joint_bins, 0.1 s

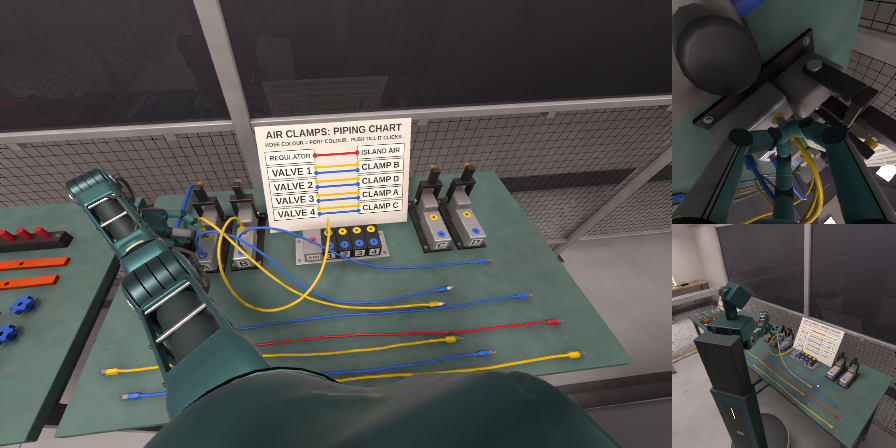R joints -12 63 41 -3 -105 98, 652 18 84, 3 -69 -73, 5 -73 69, 0, tips 0 0 147, 10 6 151, -10 6 150. Torso joints 610. Base. Head -34 51. Camera 93 -43 649, 52 -35 -78, -56 -83 0

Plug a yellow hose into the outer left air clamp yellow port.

131 127 133 135 124 127 26 128 123 130 134 131 130 122 131 130 128 128 128 128 128 128
